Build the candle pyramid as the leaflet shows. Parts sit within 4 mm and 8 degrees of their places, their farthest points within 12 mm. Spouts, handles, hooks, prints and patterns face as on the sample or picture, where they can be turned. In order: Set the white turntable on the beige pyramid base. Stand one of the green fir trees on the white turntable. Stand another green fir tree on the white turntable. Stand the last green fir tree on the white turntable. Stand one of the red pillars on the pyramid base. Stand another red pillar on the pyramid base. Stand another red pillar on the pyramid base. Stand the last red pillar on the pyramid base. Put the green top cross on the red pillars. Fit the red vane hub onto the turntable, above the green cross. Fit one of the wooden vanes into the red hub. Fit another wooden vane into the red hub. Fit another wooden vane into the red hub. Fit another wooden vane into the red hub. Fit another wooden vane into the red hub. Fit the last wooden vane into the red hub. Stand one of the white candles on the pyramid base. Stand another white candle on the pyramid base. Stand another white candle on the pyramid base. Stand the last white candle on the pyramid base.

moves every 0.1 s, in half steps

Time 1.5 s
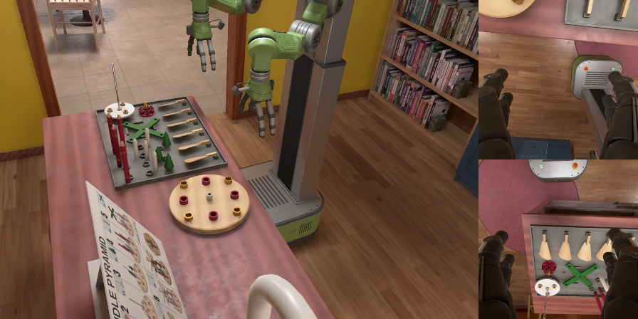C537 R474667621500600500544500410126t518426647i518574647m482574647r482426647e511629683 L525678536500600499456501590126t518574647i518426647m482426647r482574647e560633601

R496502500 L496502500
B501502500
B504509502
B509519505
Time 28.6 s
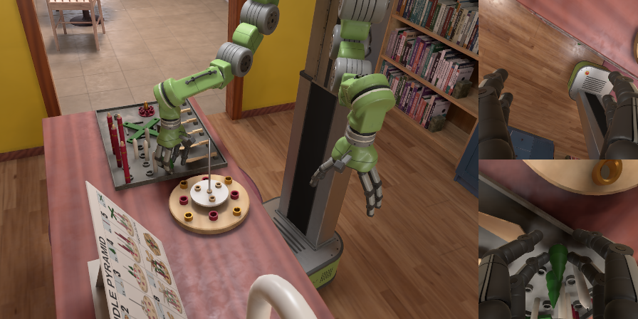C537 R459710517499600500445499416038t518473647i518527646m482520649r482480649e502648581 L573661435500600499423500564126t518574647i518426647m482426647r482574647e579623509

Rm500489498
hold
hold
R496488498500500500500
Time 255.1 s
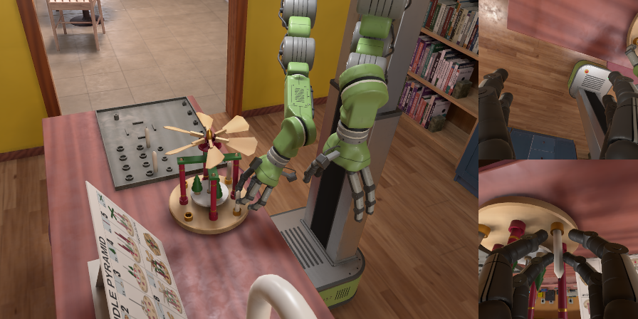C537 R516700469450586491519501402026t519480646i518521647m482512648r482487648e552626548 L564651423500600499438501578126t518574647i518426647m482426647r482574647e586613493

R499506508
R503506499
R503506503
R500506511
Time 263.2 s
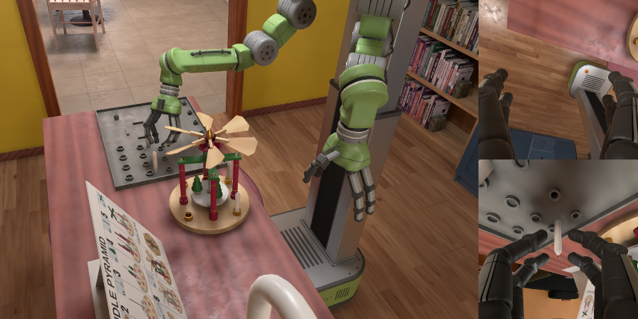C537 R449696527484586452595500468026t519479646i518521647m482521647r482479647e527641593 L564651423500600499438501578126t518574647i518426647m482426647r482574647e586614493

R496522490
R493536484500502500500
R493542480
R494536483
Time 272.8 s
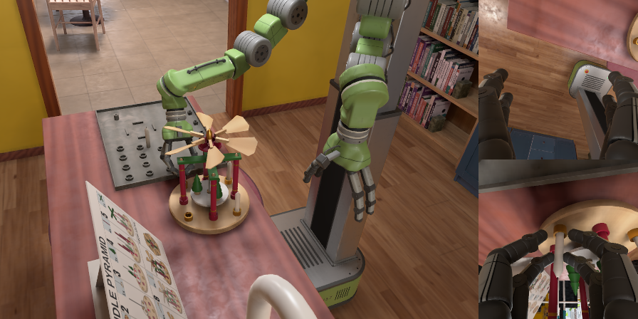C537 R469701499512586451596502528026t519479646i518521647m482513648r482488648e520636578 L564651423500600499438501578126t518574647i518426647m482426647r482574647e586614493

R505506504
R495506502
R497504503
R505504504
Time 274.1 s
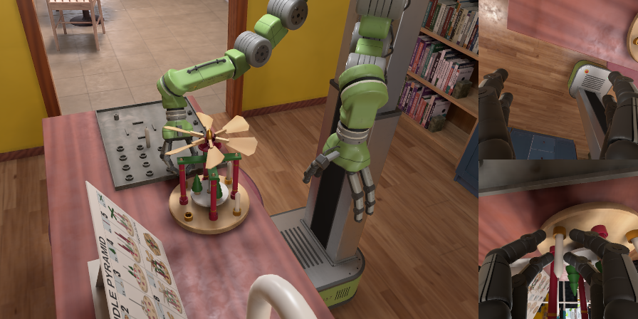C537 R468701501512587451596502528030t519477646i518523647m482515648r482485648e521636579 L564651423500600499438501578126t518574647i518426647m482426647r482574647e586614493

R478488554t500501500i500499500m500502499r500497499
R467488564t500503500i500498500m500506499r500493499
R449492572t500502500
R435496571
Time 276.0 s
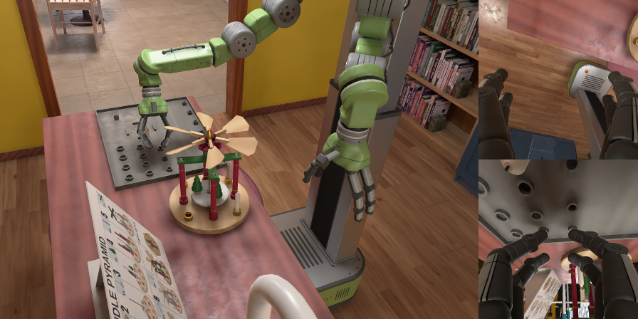C537 R445700529512587451596503528026t519479646i518521647m482521647r482479647e509633589 L564651423500600499438501578126t518574647i518426647m482426647r482574647e586614493

hold
B501503500
B503511500
B507522501
B511534501
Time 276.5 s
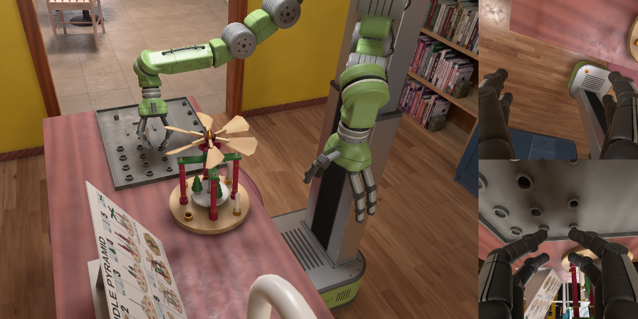C537 R445699526512586451596503528026t519479646i518521647m482521647r482479647e509633584 L564650420500600498438501578126t518574647i518426647m482426647r482574647e587614488

B515544501
B518552501
B519556501
B519558501
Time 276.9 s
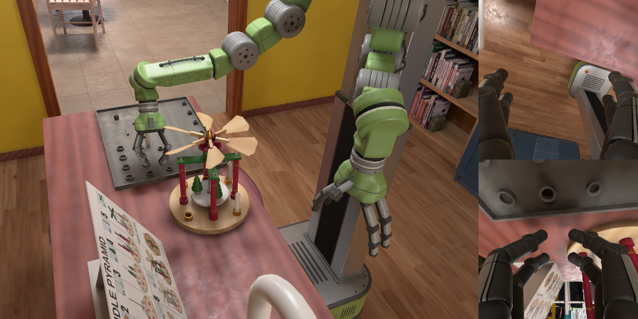C537 R447700502512587452596503528026t519479646i518521647m482521647r482479647e510633562 L566651397500600499438501578126t518574647i518426647m482426647r482574647e588614467

B518556501
R501496507498500499500 B517553501
B515546501
B513538500
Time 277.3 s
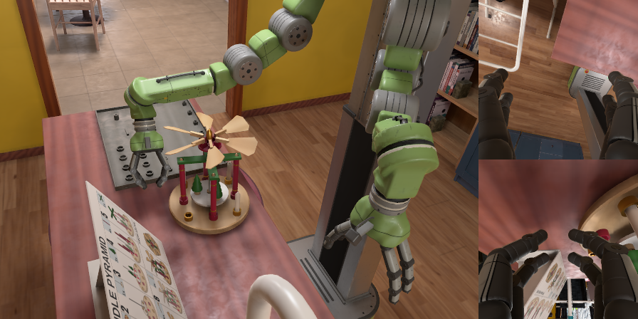C537 R449699479512587451596503529026t519479646i518521647m482521647r482479647e512633539 L569651373500600499437500578126t518574647i518426647m482426647r482574647e591614444

B510527500
B506516500
hold
R503498510
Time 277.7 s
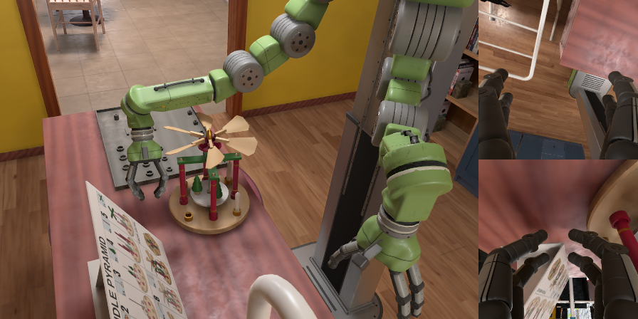C537 R449700470512587452596502529026t519479646i518521647m482521647r482479647e512633531 L569652364500600500437500578126t518574647i518426647m482426647r482574647e591614436

hold
hold
hold
hold
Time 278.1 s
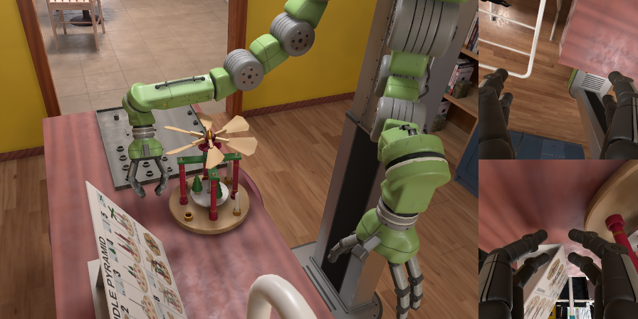C537 R450699472512586451596503529026t519479646i518521647m482521647r482479647e513633531 L569651367500600499437501578126t518574647i518426647m482426647r482574647e591614436

hold
hold
hold
hold
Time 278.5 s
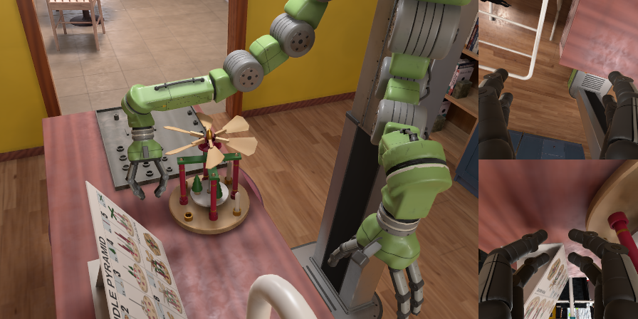C537 R450700471512586451596502529026t519479646i518521647m482521647r482479647e513633531 L569651365500600499437501578126t518574647i518426647m482426647r482574647e591614436

R501496520503512497500
R497496533509526495500
R496494552514540493500
R494494567517552490500
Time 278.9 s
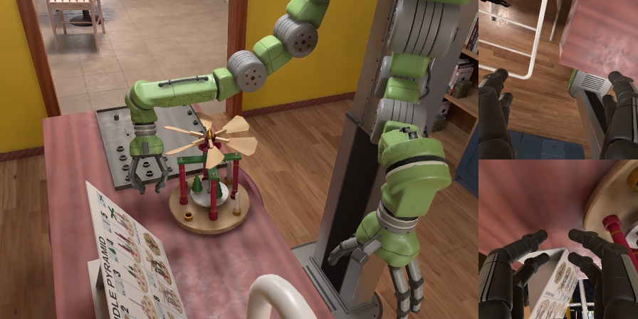C537 R449699477507589454599498512026t519479646i518521647m482521647r482479647e516635534 L569651366500600499437501578126t518574647i518426647m482426647r482574647e591614436

R495492582520564489500
R492492594520574489500
R492492600519578490500
R490492599516582492500
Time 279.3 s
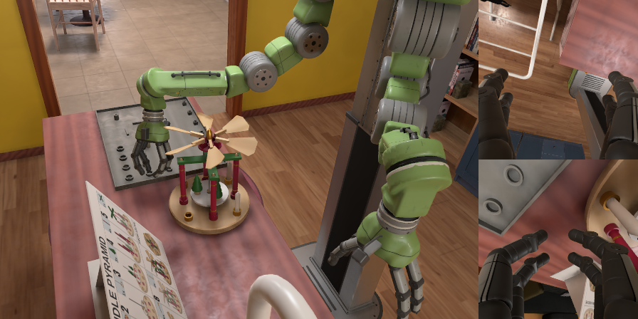C537 R447698496494594466592492462026t519479646i518521647m482521647r482479647e525637540 L569651366500600499437501578126t518574647i518426647m482426647r482574647e591614436

R490492599515582495500
R489492601514584497500
R490492599512584498500
R491492598510584502500
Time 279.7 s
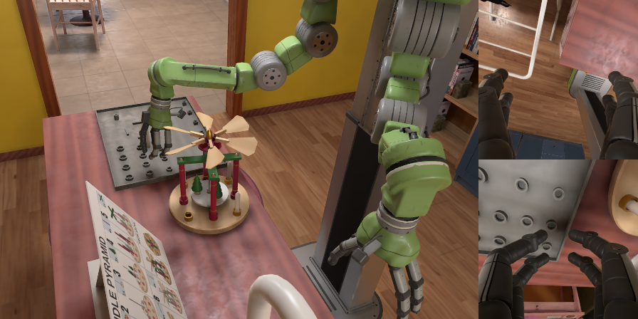C537 R445696517482597482555495416026t519479646i518521647m482521647r482479647e532638544 L569651366500600499437501578126t518574647i518426647m482426647r482574647e591614436

R489492597507582505500
R490492593506578507500
R491494585505570509500
R492494572503562510500
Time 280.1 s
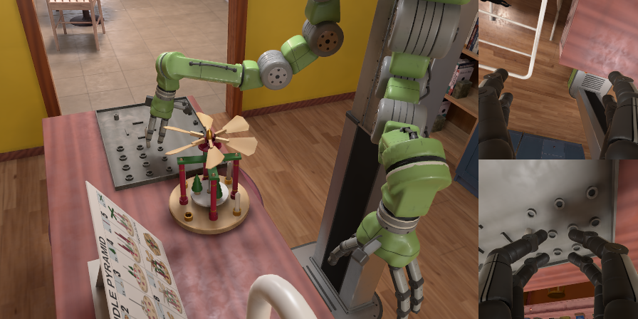C537 R443695536472596499503500400026t519479646i518521647m482521647r482479647e537639547 L569651366500600499437501578126t518574647i518426647m482426647r482574647e591614436

R495496561501552509500
R496496548501540507500
R498498536502528505500
R498498525502520505500
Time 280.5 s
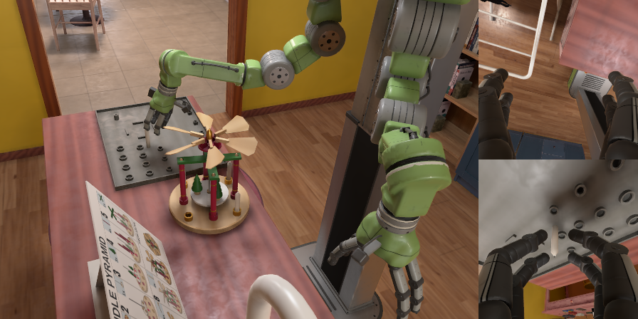C537 R442694547469595509472500404026t519479646i518521647m482521647r482479647e538639549 L569651366500600499437501578126t518574647i518426647m482426647r482574647e591614436

hold
hold
R502498501500500500500
hold
R499502502
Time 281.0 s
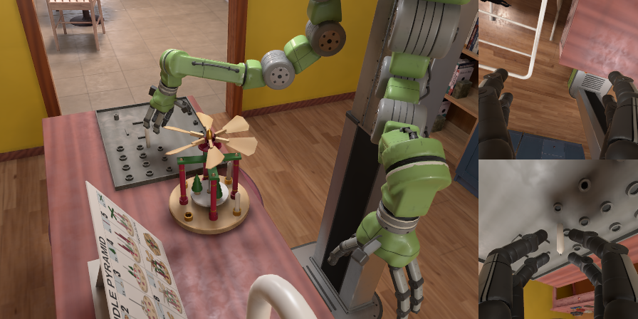C537 R442694548468594511468500405026t519479646i518521647m482521647r482479647e539639549 L569651366500600499437501578126t518574647i518426647m482426647r482574647e591614436

R494516500
R487532499500502500500
R485544500
R485544505
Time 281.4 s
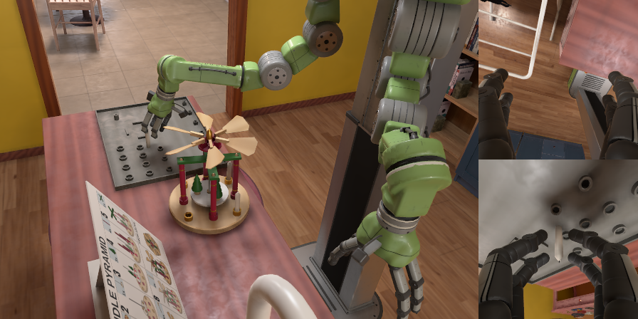C537 R439700548468594511467500406026t519479646i518521647m482521647r482479647e536640548 L569651366500600499437501578126t518574647i518426647m482426647r482574647e591614436

R490536504
R494526504
hold
R501504503
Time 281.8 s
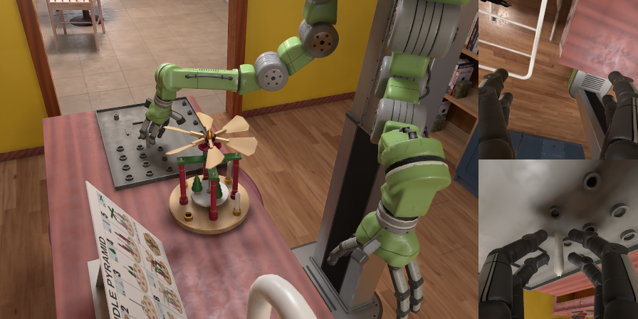C537 R438706549468594511467500406026t519479646i518521647m482521647r482479647e534641548 L569651366500600499437501578126t518574647i518426647m482426647r482574647e591614436

hold
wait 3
R500498500
hold
hold
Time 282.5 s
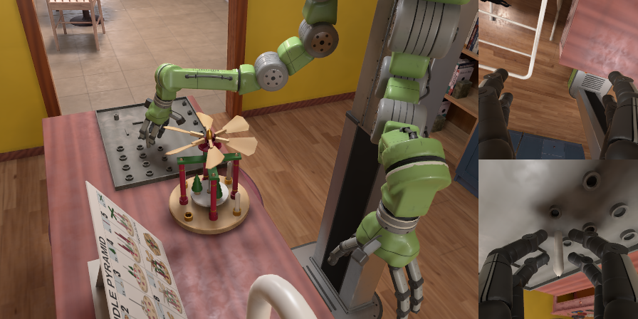C537 R437706549468594511467500406026t519479646i518521647m482521647r482479647e534641548 L569651366500600499437501578126t518574647i518426647m482426647r482574647e591614436

hold
Rm500491500r500509500
hold
Rm500490499r500510499
Rm500490498r500509498
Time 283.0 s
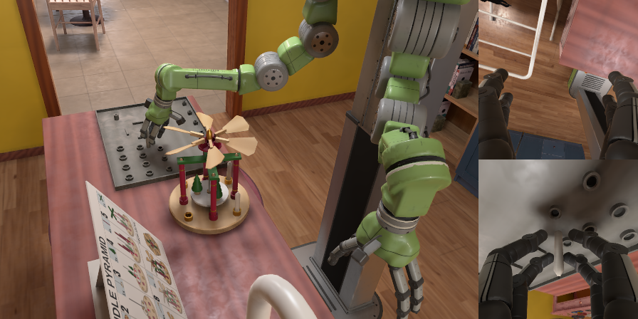C537 R437706549468594511467500406026t519479646i518521647m482513647r482487647e534641548 L569651366500600499437501578126t518574647i518426647m482426647r482574647e591614436

Rm500489497r500511497
Rm500489497r500511497
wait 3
R500480500
R499456497500502500500
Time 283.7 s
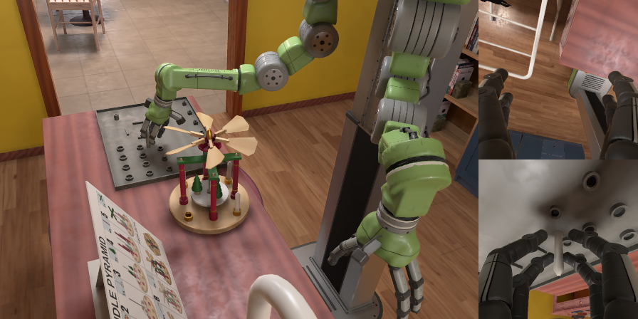C537 R437704549468594511467500406026t519479646i518521647m482513648r482488648e534641548 L569651366500600499437501578126t518574647i518426647m482426647r482574647e591614436

R500430485498506499500
R504418469495512496500
R506408444491520494500
R506410421489528491500
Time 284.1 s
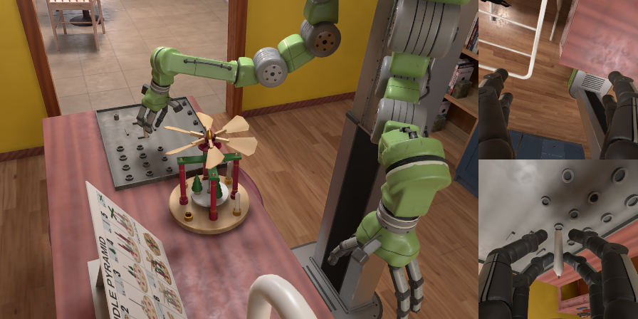C537 R437689542470595511459498409026t519479646i518521647m482513648r482488648e532636547 L569651366500600499437501578126t518574647i518426647m482426647r482574647e591614436

R505414403489534489500
R504420394490536487500
R507428388492534488500
R511432383494534489500
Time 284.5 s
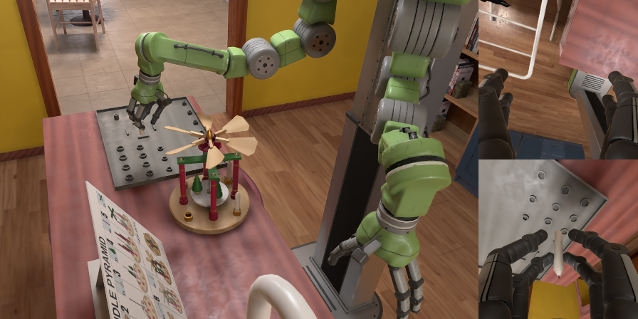C537 R438673521480597510438496421026t519479646i518521647m482513648r482488648e523625538 L569651366500600499437501578126t518574647i518426647m482426647r482574647e591614436

R516438381497532490500
R518444380499530493500e462442435
R521452379499530493500e464446429
R526460379500530494500e469440427 Le498502499
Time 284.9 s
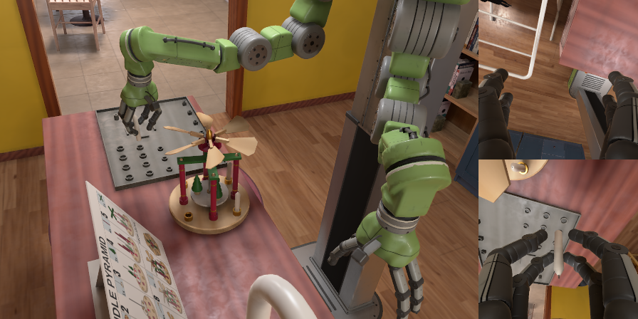C537 R441661496488598513422499437026t519479646i518521647m482513648r482488648e515613525 L569651366500600499437501578126t518574647i518426647m482426647r482574647e591614436

R528470378500528496500
R531480376502528496500
R535494376503528497500e479446414
R540504376503528497500e480458410 L501498503
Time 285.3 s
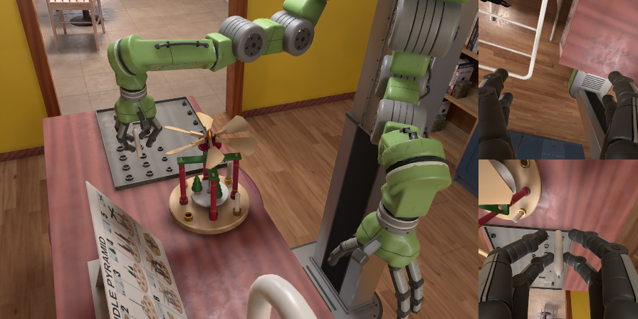C537 R447657470494598518411503454026t519479646i518521647m482513648r482488648e510600508 L569651365500600499437501578126t518574647i518426647m482426647r482574647e591614436

R546522387504528500500e490476414 Le499502497
R551536402506530500500e496476420 Le499496497
R556554430506530502500e506492438 Le498494499
R560568458506530502500e513502458
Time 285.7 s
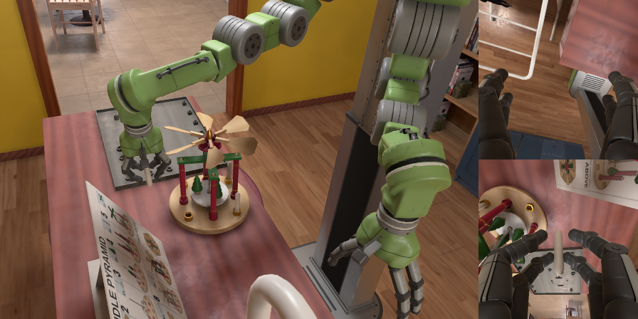C537 R456664448499597524404505474026t519479646i518521647m482513648r482488648e508595492 L569651365500600499437501578126t518574647i518426647m482426647r482574647e591614436

R564586491507530505500
R563592515509528506500
R558590532509526506500
R550578537509522506500
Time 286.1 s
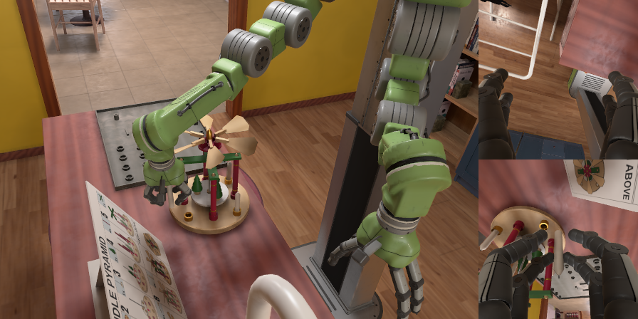C537 R469683449501595530400503495026t519479646i518521647m482513648r482488648e514603490 L569651365500600499437501578126t518574647i518426647m482426647r482574647e591614436

R539564537507518505500
R530550532505512504500e517540516
R521536524503508503500e512530513
R514524519502506501500e508520507
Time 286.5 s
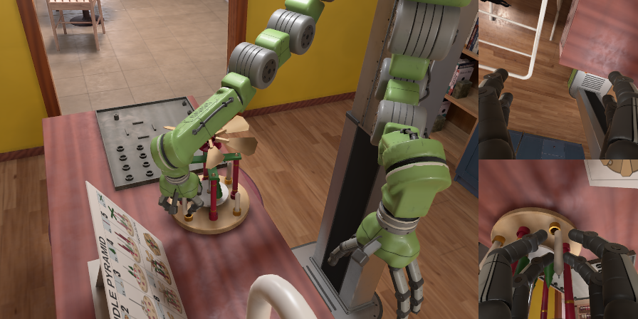C537 R476694455502594534400500505026t519479646i518521647m482513648r482488648e518611493 L569651365500600499437501578126t518574647i518426647m482426647r482574647e591614436

R508510512
R504502506500502500500
hold
hold
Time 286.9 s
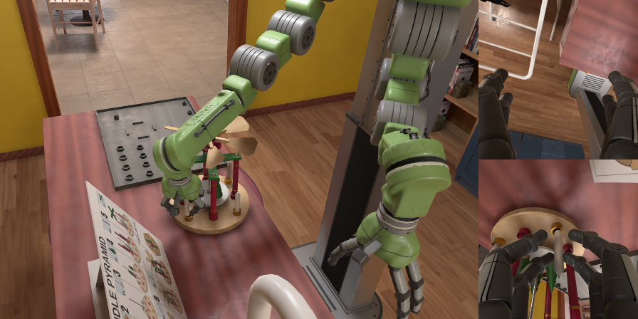C537 R477696456502594535400500507026t519479646i518521647m482513648r482488648e518613493 L569651365500600499437501578126t518574647i518426647m482426647r482574647e591614436

hold
hold
R502498505
R503498508
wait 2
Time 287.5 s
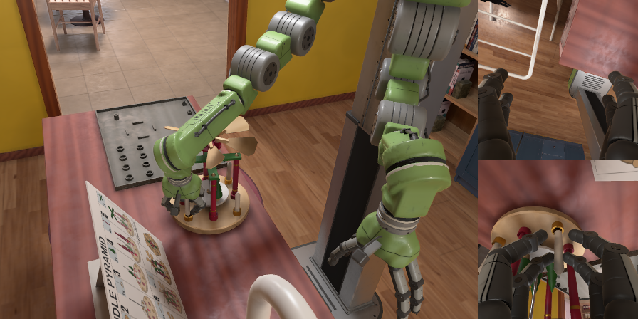C537 R477696456502594535400500507026t519479646i518521647m482513648r482488648e519613494 L569651365500600499437501578126t518574647i518426647m482426647r482574647e591614436

R501496503
hold
R503498503
R505502504
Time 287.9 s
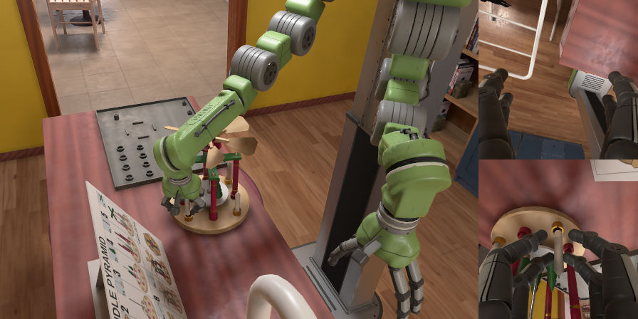C537 R477696456502594535400500507026t519479646i518521647m482513648r482488648e519613494 L569651365500600499437501578126t518574647i518426647m482426647r482574647e591614436

R505506504
R502510505499500502500
R502512505
R503512503
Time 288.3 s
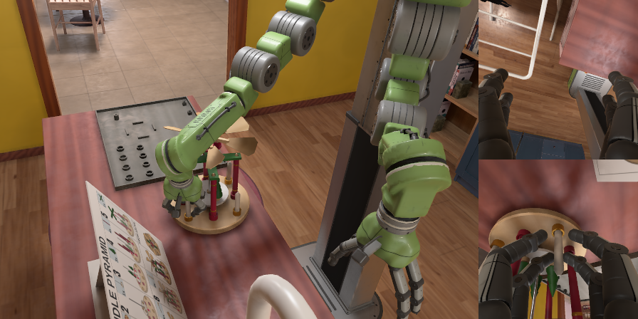C537 R477698456502594534400499507026t519479646i518521647m482513648r482488648e519614494 L569651365500600499437501578126t518574647i518426647m482426647r482574647e591614436

R501508503
R502510505
R502508505
hold
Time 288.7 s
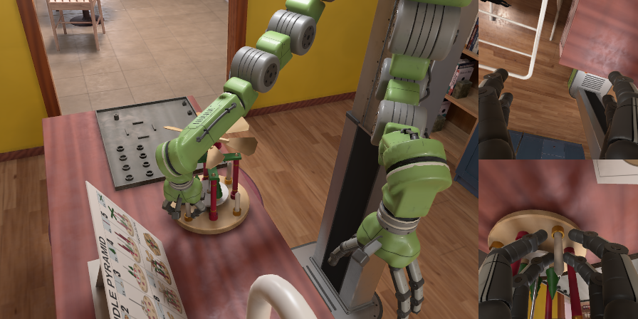C537 R477699456502594535400499507026t519479646i518521647m482513648r482488648e519614493 L569651365500600499437501578126t518574647i518426647m482426647r482574647e591614436

hold
R498504504
R496504505
R504504506
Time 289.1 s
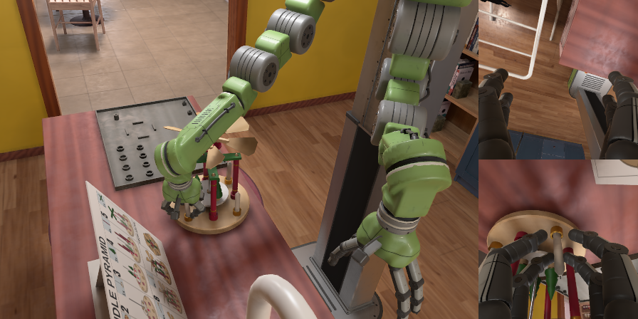C537 R477699456502594535400499507026t519479646i518521647m482513648r482488648e518613493 L569651365500600499437501578126t518574647i518426647m482426647r482574647e591614436

R511504505
R507506505
R496504505
R500504504
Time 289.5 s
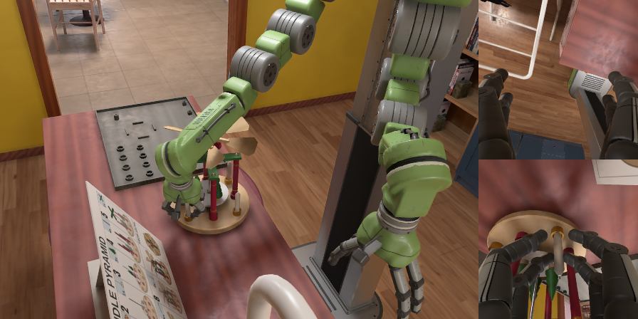C537 R477699456502594535400499507026t519479646i518521647m482513648r482488648e518613493 L569651366500600499437501578126t518574647i518426647m482426647r482574647e591614436

R509506504
R505506504
R495506507
R500504506
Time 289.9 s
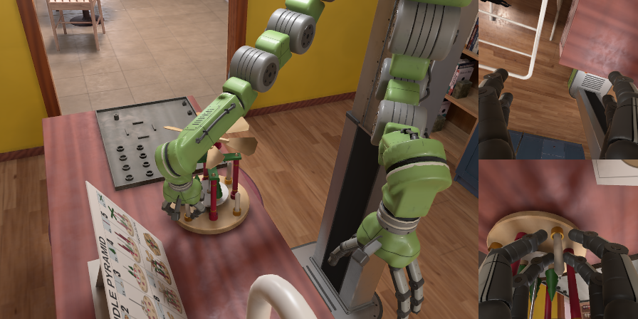C537 R477700456502594535400499506026t519479646i518521647m482513648r482488648e518613493 L569651365500600499437501578126t518574647i518426647m482426647r482574647e591614436

R509504506
R505506504
R498506506
R502506505
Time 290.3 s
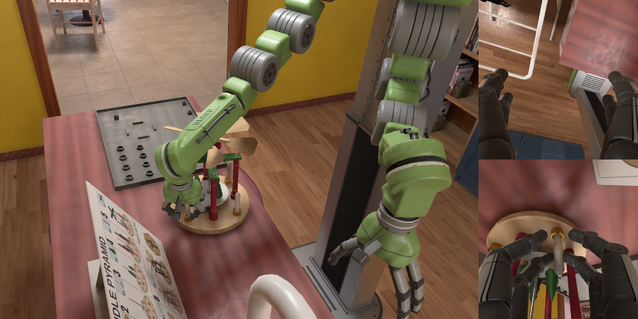C537 R477700456502594535400499507026t519479646i518521647m482513648r482488648e518613493 L569651365500600499437501578126t518574647i518426647m482426647r482574647e591614436

R509504506
R504506506
R496506505
R500506504
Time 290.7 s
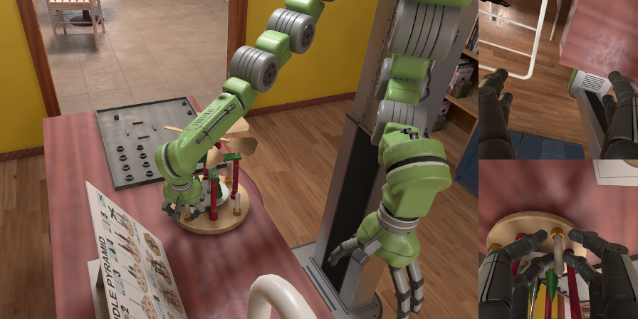C537 R477700456502594535400499507026t519479646i518521647m482513648r482488648e518613493 L569651366500600499437501578126t518574647i518426647m482426647r482574647e591614436

R509506504
R504506506
R495504507
R500506506
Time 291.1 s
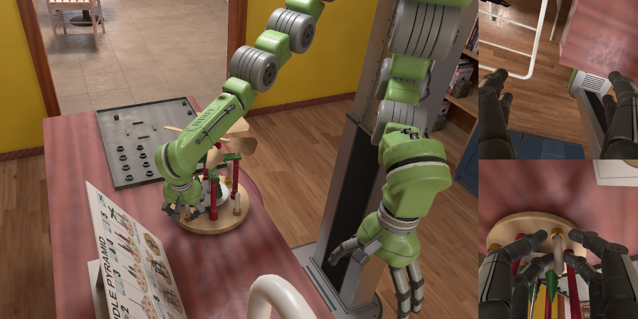C537 R477700456502594535400499507026t519479646i518521647m482513648r482488648e518613493 L569651365500600499437501578126t518574647i518426647m482426647r482574647e591614436

R509506506
R505506504
R495504507
R498504506
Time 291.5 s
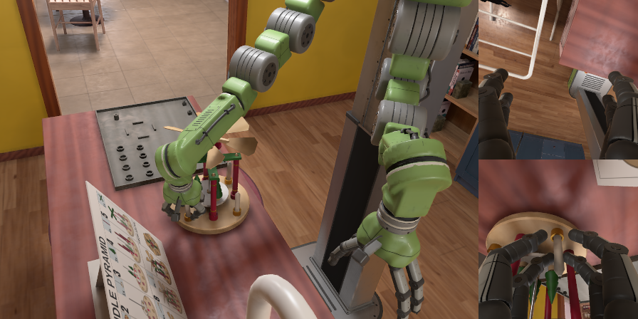C537 R477701456502594535400499507026t519479646i518521647m482513648r482488648e518613492 L569651365500600499437501578126t518574647i518426647m482426647r482574647e591614436

R504504506
hold
R505504504
hold
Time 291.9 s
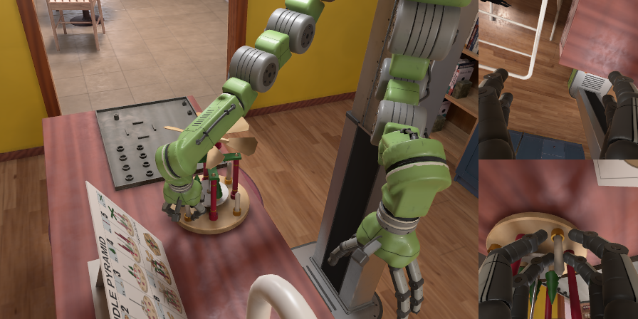C537 R477701456502594535400499507026t519479646i518521647m482513648r482488648e518613493 L569651365500600499437501578126t518574647i518426647m482426647r482574647e591614436

hold
R500504506
R498504506
R504504506
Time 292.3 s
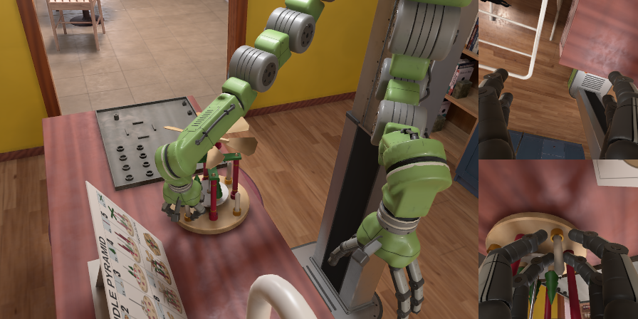C537 R477701456502594535400499507026t519479646i518521647m482513648r482488648e518613492 L569651365500600499437501578126t518574647i518426647m482426647r482574647e591614436

R511504505
R505506504
R495506507
R496504505
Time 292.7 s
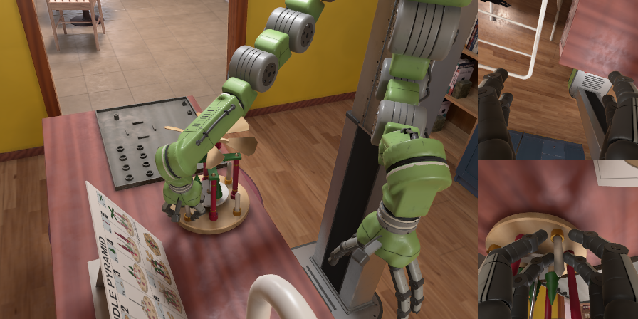C537 R477701456502594535400499507026t519479646i518521647m482513648r482488648e518613492 L569651366500600499437501578126t518574647i518426647m482426647r482574647e591614436

R503504503
R507504505
hold
hold
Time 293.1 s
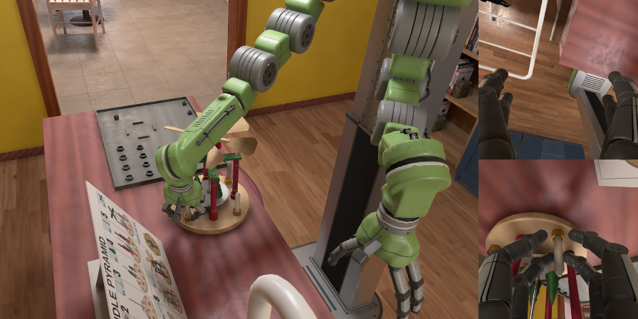C537 R477701456502594535400499507026t519479646i518521647m482513648r482488648e518613492 L569651365500600499437501578126t518574647i518426647m482426647r482574647e591614436

hold
R501500503m500495498r500505498
R499498502500500500500m500499500r500501500
Rt500499500i500501500m500501500r500499500
R502496501t500498500i500502500m500502500r500499500
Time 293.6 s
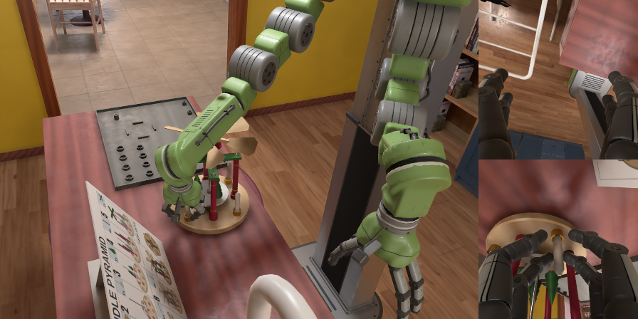C537 R477701456502594535400499507026t519479646i518521647m482514648r482486648e518612492 L569651365500600499437501578126t518574647i518426647m482426647r482574647e591614436

R502484496t500497500i500503500m500502500r500498500
R503468493t500499500i500502500m500502500
R505460487t500501500i500499500e506494496 Le499498497
R513460484t500503500i500497500m500504499r500497499e509500495
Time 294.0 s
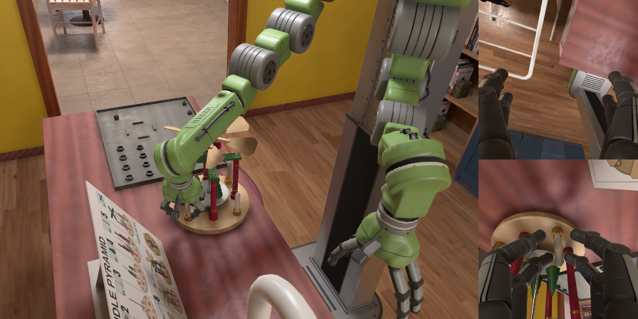C537 R477696453502594535400499507031t519477646i518524647m482516648r482485648e518611491 L569651365500600499437501578126t518574647i518426647m482426647r482574647e591614436

R529466477t500502500m500506499r500494499e515496489
R546476471m500505499
R563484463
R576490455
